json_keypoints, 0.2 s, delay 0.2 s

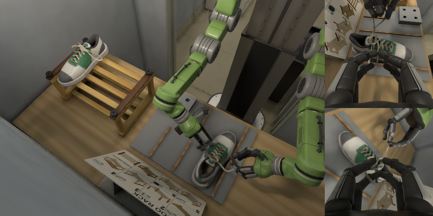R 541 -13 172, 1 72 -69, 64 53 56, 12, tips 18 -13 147, 18 16 146, -18 6 145, -18 -5 142. L 530 114 144, 7 -70 -71, -100 -9 -1, 0, tips 18 5 144, 18 -10 144, -18 -19 146, -18 19 147. Base. Camera 880 50 1024, -39 -30 -87, -55 84 -4
{"right": {"points": [539.8, -99.1, 255.1, 530.8, -21.3, 162.7, 551.5, -4.2, 180.8], "thumb": [18.4, -12.7, 146.6], "index": [18.4, 15.7, 146.4], "middle": [-18.4, 6.5, 144.7], "ring": [-18.4, -4.7, 141.9]}, "left": {"points": [521.4, 198.3, 229.5, 519.7, 113.5, 144.1, 539.6, 115.3, 144.2], "thumb": [17.8, 5.1, 144.4], "index": [18.4, -9.5, 144.1], "middle": [-18.4, -19.2, 146.3], "ring": [-18.4, 19.5, 147.0]}, "base": [0.0, 0.0, 0.000]}

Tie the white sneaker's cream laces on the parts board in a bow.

{"right": {"points": [545.1, -58.0, 265.1, 536.3, 3.4, 161.1, 557.3, 23.9, 176.7], "thumb": [18.4, -13.4, 147.1], "index": [18.4, 16.0, 146.5], "middle": [-18.4, -2.9, 140.1], "ring": [-18.4, 1.5, 139.5]}, "left": {"points": [502.7, 210.8, 255.1, 503.5, 119.2, 177.0, 523.4, 121.4, 177.1], "thumb": [18.0, -4.3, 139.9], "index": [18.4, 4.3, 137.3], "middle": [-18.4, -19.5, 146.4], "ring": [-18.4, 19.4, 147.0]}, "base": [0.0, -0.1, 0.000]}
